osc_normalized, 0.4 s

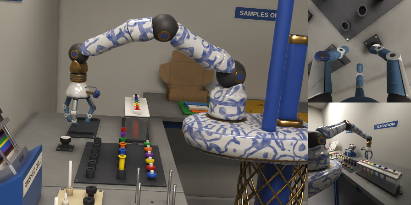R 629 29 94, -1 -1 -100, 91 42 -1, 57, tips 0 -39 147, 30 17 147, -30 18 147. Base. Camera 450 1569 512, -7 -98 -21, -100 5 7

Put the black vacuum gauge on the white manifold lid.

[0.187, 0.235, -0.288, 0.007, 0.006, 0.142, 0.23, 0.000, 0.039, -0.002, 0.026, 0.011, 0.006, -0.022, 0.011, 0.005, 0.000, 0.000, 0.000]
